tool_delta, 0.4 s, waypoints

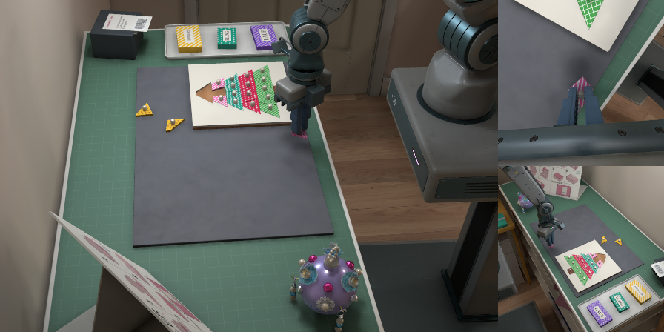R 128 866 1090, 0 100 0, 78 0 62, 9. Camera 924, 2 67 74, 100 -3 0

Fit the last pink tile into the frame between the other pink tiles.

R556494490500500446497
